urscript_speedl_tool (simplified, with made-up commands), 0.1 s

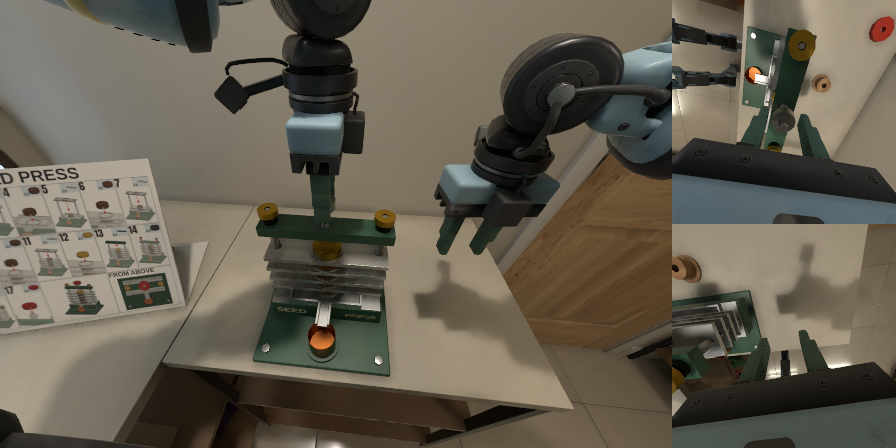R 188 249 229, 0 100 0, 100 0 1, 41. L -15 183 249, 0 100 0, 10 0 100, 41. Base. Head 5 42. Camera 450, 0 67 74, 100 0 0

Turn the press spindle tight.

right: speedl(in_tool([0.000, 0.000, 0.000, 0.00, 0.00, 0.00]), a=5)
right: rq_move(160)
left: speedl(in_tool([-0.002, -0.001, -0.003, 0.02, -0.02, -0.03]), a=5)
left: rq_move(209)
set_base([0.000, 0.000, 0.00])
set_head([0.00, 0.00])
